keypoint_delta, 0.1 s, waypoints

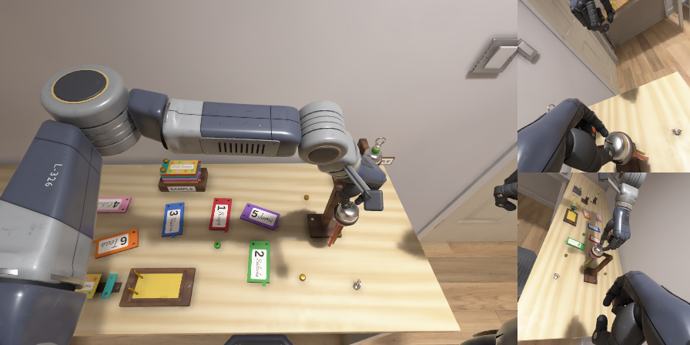R 446 362 218, 0 100 0, -91 0 42, 6, tips 18 32 106, 18 62 108, 7 43 74, -10 40 66, -21 39 60. L 197 424 280, 0 100 0, -94 0 -34, 6, tips 15 -32 124, 15 -62 125, 6 -43 74, -10 -41 66, -21 -39 60. Base. Head 0 49. Camera 657, 0 76 65, 100 0 0

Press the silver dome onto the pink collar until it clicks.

R499500499506500500497500503t500499500i500500500m500500500r500500500l500500500 L501502500502499502494499499t500499500i500500500m500500499r500501499l500500500 B500499500 E504501
